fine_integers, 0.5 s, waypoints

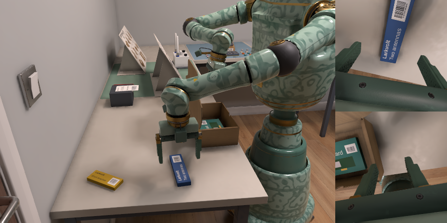R 355 -61 936, 24 -3 -97, -12 -99 0, 50. L 601 331 874, -1 0 -100, -100 8 1, 106. Base. Camera 781 1019 1370, -19 -88 -43, -97 23 -4
35460,-6090,93583,30947,-1892,3764,5011,60073,33132,87381,21223,-23074,-140,10554,0,0,0

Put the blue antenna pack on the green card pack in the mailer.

35486,-6103,93573,30948,-1892,3765,5011,59584,31003,83594,21426,-22942,-125,6173,-4,7,6
